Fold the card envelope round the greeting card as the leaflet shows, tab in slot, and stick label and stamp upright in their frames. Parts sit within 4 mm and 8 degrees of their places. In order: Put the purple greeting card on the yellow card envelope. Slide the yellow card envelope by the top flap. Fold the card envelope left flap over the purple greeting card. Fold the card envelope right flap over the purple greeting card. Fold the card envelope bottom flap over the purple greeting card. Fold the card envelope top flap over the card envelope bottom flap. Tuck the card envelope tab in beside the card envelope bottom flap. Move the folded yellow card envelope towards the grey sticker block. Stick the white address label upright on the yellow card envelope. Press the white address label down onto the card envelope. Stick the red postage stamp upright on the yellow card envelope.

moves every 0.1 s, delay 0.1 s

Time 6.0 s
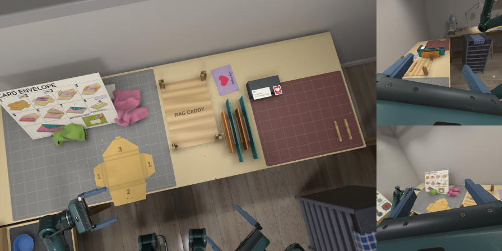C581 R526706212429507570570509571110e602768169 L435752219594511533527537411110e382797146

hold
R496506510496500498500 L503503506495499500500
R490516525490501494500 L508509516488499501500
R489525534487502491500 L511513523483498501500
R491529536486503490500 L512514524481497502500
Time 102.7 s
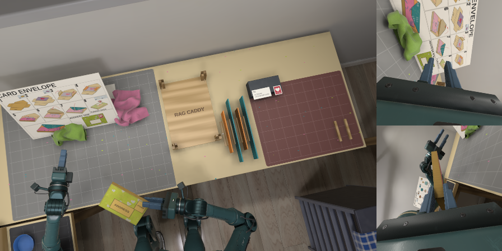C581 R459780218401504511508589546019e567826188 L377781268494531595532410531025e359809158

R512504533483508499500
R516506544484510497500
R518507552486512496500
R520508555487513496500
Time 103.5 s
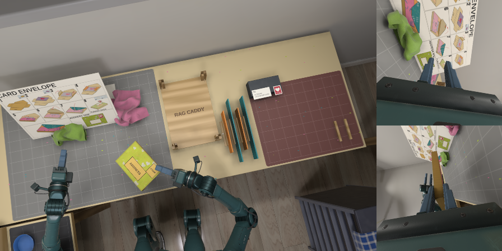C581 R472785254408520534521598499019e568820196 L377781268494531595532410531025e359809158

hold
R500501500
hold
hold
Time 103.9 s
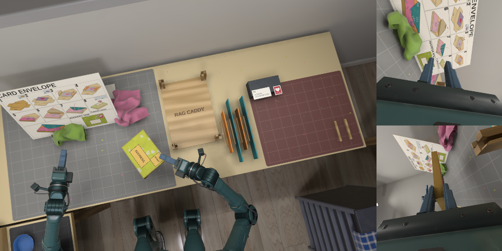C581 R475787263411524539522597490019e567818199 L377781268494531595532410531025e359809158

L502500500500501501500
L505499501500503501500
L509498502500505501500
L513497502500507502500
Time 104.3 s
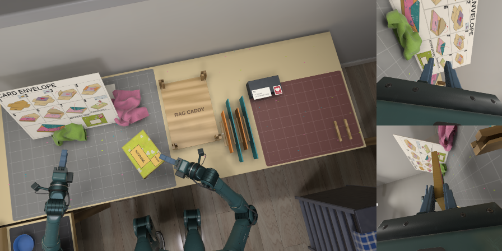C581 R475787263411524539522597490019e567818199 L378781268496531595534411530025e359809159

L519497502500510503500e495492501
L523496502501513504500e493490501
L527494501501515504500e494490502
L530493500501517504500e495490503
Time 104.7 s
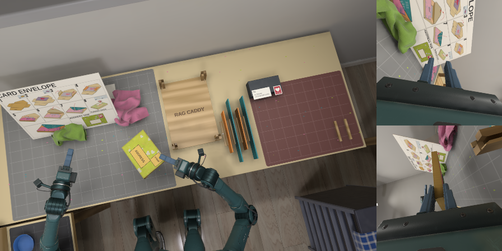C581 R475787262411524539522597490019e567819199 L385779269508530595541412524025e357806159

L533491498503518504500e494488502
L534491496504519504500e493487502
L534488494505520503500e493486502
L533485492506520502500e493485502
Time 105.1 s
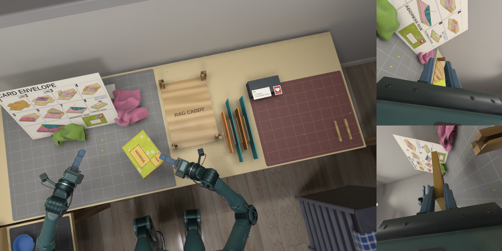C581 R475787262411524539522597490019e567819199 L399776268530528591551415509025e355801161

L532483490507520501500e492483500
L531481489508519500500e492482500
L528479489509517499500e493482501
L524476489510515497500e493482500
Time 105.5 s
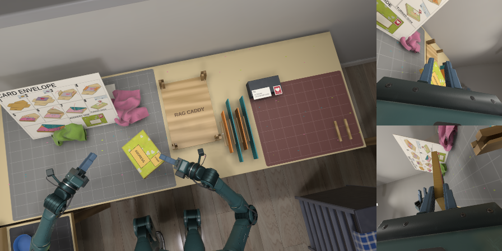C581 R475787262411524539522597490019e567818199 L413769264555520581552416486025e352794161

L520474489511513495500e493482498
L515472490511511493500e494482498
L510471493510507492500e494482498
L505472497510503490500e495483498
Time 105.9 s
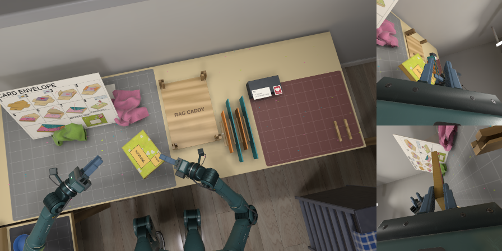C581 R475787262411524539522597490019e567818199 L421758259570504571542417463025e349786161

L500474500508500489500e495483497
L493477505506496488500e495483496
L487482509504492488500e496485496
L482489512501488489500e496484495
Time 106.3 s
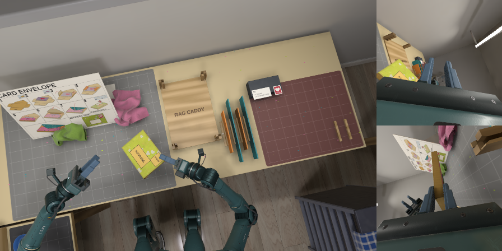C581 R475787262411524539522597490019e567819199 L421746260568483572528416453025e346777159

L477497515498485490500e496485494
L471504517496483492500e497488494
L467512517493482494500e498488495
L465519515490482496500e497487493
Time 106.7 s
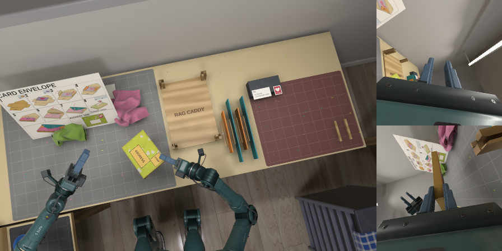C581 R475787262411524539522597490019e567818199 L412745266550477583526412460025e345773158

L465525512488482498500e497489492
L465529509487482499500
L467532506486483500500
L469534502485485501500
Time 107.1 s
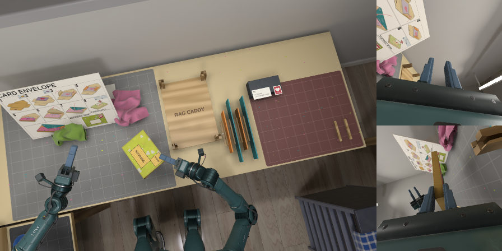C581 R475787262411524539522597490019e567818199 L395756272523493597530406486025e344767154

L471534499485487502500
L474533496485489502500
L478530494486490502500
L482526493488492501500
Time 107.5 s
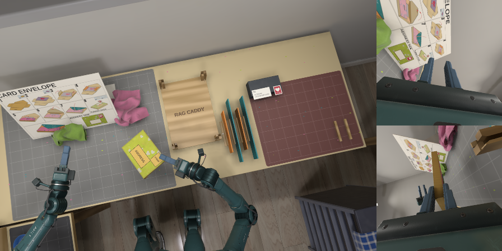C581 R475787262411524539522597490019e567818199 L384769271506512599533406510025e344766152

Re500500500 L486523493489494501500e499495497
L490518494491496501500e500495498
L493512495494497501500e500497498
L496508497497498501500
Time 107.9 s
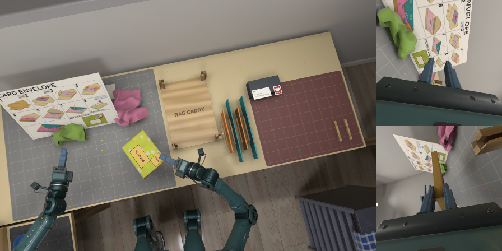C581 R475787262411524539522597490019e567818199 L378779268497528596533410527025e343764150

hold
L500501500499500500500
hold
hold
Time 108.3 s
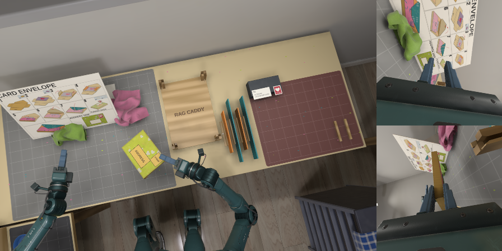C581 R475787262411524539522597490019e568818199 L377781268495531595533411531025e343764150

hold
L500499500
Re505495502
Re517485504
Re525476506
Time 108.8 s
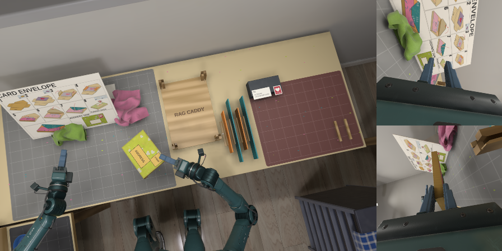C581 R475787262411524539522597490019e568818199 L377781268495531595533411531025e343764150

Re526472506
R500499500e524471506
Re521470505
Re518470505
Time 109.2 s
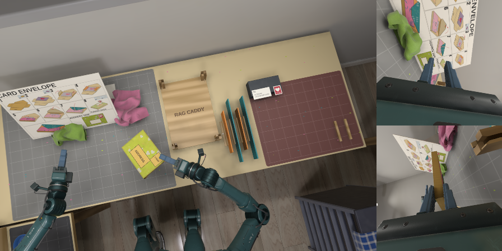C581 R475787262411524539522597490019e579807201 L377781268495531595533411531025e343764150

R501500500e516471504
Re511479503
hold
R500500500
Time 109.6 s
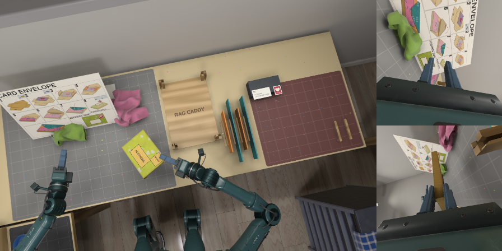C581 R475787263411524539522597490019e585795203 L377781268495531595533411531025e343764150

hold
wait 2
B501498499
B502496498
B503493496
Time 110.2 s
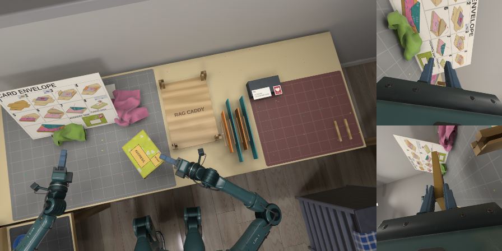C581 R475787263411524539522597490019e586795203 L377781268495531595533411531025e344764150

B504490494
B505487493
B506484492
B507481490
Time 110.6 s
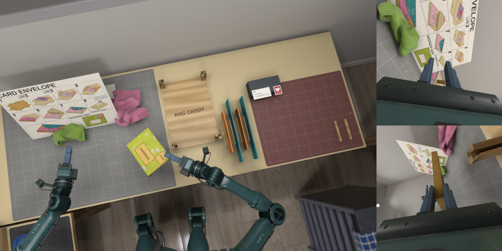C581 R481787265412524541522597490019e590795204 L383781272496531595533411530025e348764154

B508479488
B508477487
B509475486
B510473485
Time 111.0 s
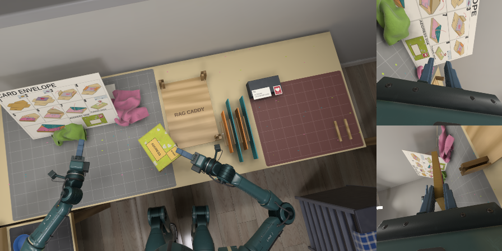C581 R494787269413524543521597489019e601795204 L396781279500531595534411529025e357764163

B511470484
B512468483
B513467482
B513465481
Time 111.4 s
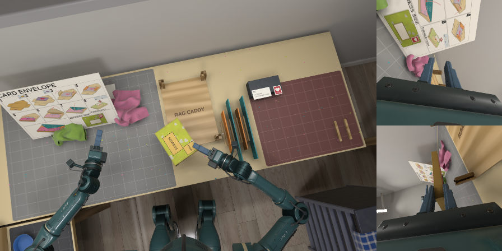C581 R512787274415524547521597488019e616795205 L415781289504531595536411528025e370764175

B513464481
B514462480
B515462479
B515461478
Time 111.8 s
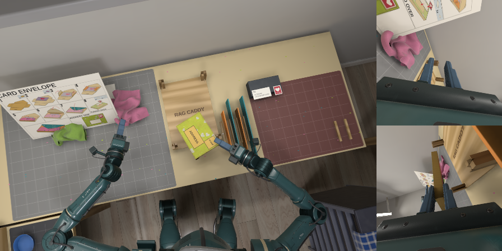C581 R534787280418524552520597487019e634795204 L438781300509531595537411526025e387764189

B515460478
B515459478
B515459478
B515459478
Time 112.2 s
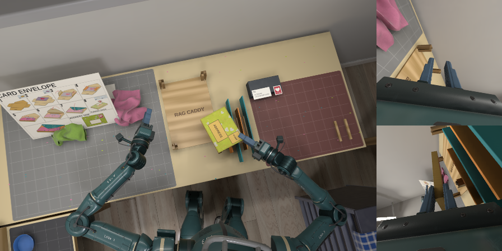C581 R563787285422524558519597485019e660795202 L469781312516531594539411523025e412764207

B515459478
B515459478
B515460478
B514461478
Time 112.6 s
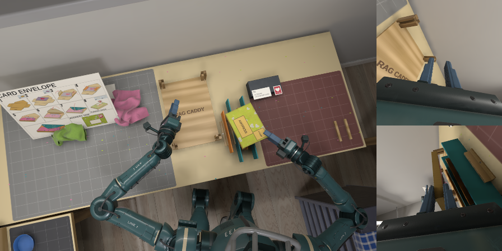C581 R586787288426524563518597484019e676795199 L494781320522531593540411521025e428764217

B514462479
B514462480
B514463480
B513465481
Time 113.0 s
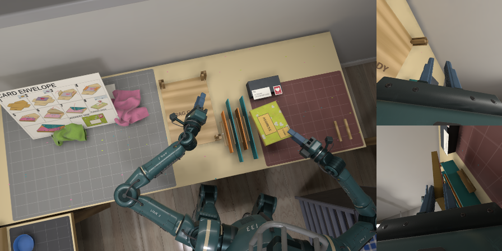C581 R614787289430524568517597483019e699795194 L524781328528531591542411518025e454764230

B512467482
B511469483
B511471484
B510473485
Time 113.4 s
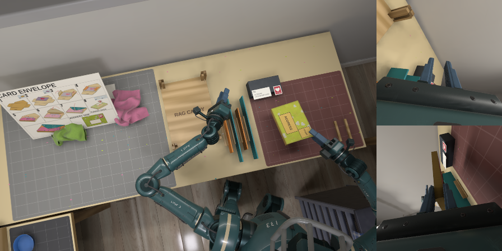C581 R636787288434524571516597482019e715795189 L548781332533531589542411515025e472764238

B510475486
B509477488
B508480489
B506482490
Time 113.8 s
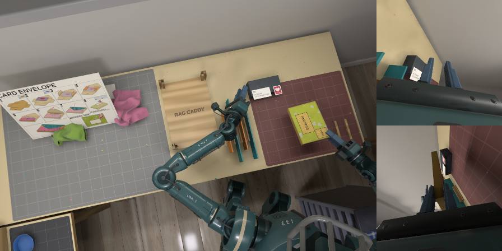C581 R650787287437524573516597482019e724795186 L563781334536531588543411514025e482764242

B505485492
B505488494
B504491495
B503493496
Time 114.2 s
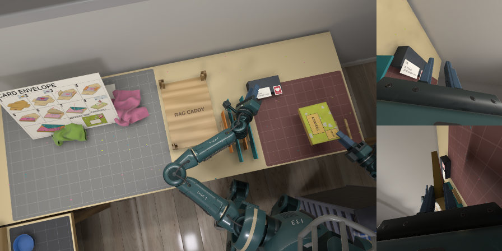C581 R660787286438524575515597481019e731795183 L575781335538531587543411513025e491764246

B502496497
hold
hold
hold
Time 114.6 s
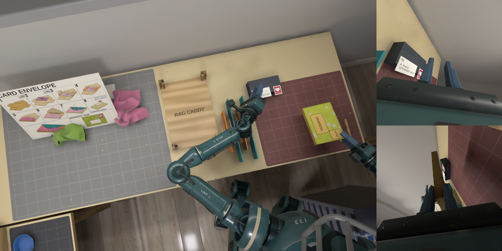C581 R663787286439524576515597481019e734795183 L578781336539531587543411512025e494764247

hold
R500517498495500496500
R500534497491499492500
R500536497491499492500
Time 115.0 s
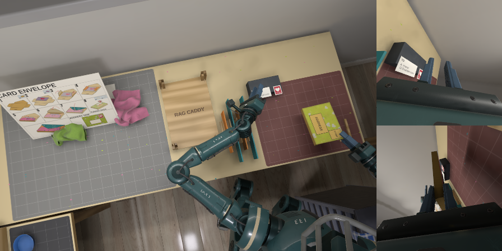C581 R663789286440527575517596479019e733795183 L578781336539531587543411512025e494764247

R500530498493500494500
R500523499495500496500
R500517500497500498540
R500509500499500499540
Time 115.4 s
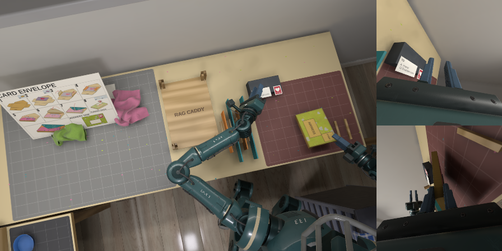C581 R663802285442541571526591468019e733796183 L578781336539531587543411512025e494764247

R500504500499500499539
R500500500
hold
hold
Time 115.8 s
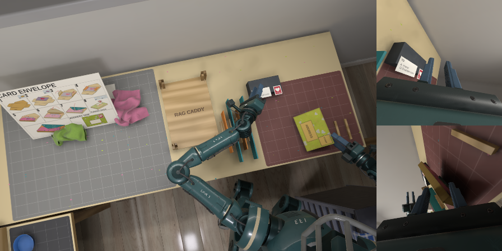C581 R663805285443543570527590467048e732797183 L578781336539531587543411512025e494764247

hold
hold
R501501500499500500500
R502509498494500495500
R503518496488500490500
